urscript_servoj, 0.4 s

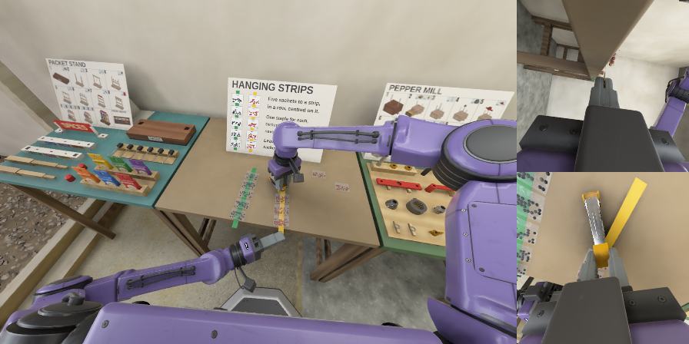R joints 117 18 58 92 -37 -85 54, 494 -56 805, -5 -4 -100, 53 -85 0, 20. L joints 12 51 110 131 -88 13 20, 323 -49 762, 44 -90 0, 0 1 100, 2. Torso joints 595. Base. Camera 127 5 1306, 64 4 -76, 7 -100 0
servoj([2.0382, 0.3172, 1.0113, 1.6024, -0.6457, -1.4848, 0.9345]) # right
rq_move(201) # right
servoj([0.2168, 0.8834, 1.9208, 2.2891, -1.5371, 0.2190, 0.3491]) # left
rq_move(251) # left
set_torso([0.595])
set_base([0.000, 0.000, 0.0000])

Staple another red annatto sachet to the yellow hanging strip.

servoj([2.0503, 0.3247, 1.0060, 1.6392, -0.6509, -1.4688, 0.9500]) # right
rq_move(255) # right
rq_move(255) # left
set_base([0.000, 0.000, 0.0002])
